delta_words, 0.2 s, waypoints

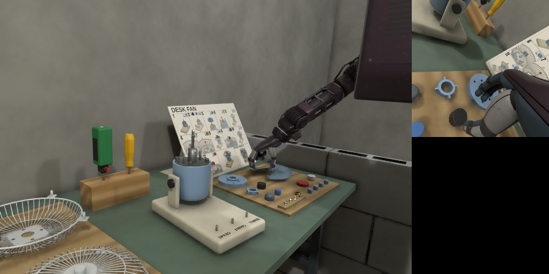R 205 283 918, 0 100 0, -99 0 12, 41, tips 13 13 105, 20 66 105, 5 66 105, -8 34 55, -18 33 50. Base. Camera 363, 1 20 98, 100 -4 0

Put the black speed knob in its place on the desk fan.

R down 18 tipaway 0 open 2t500498500i500501500m500501500r500500500l500500500 B500500500
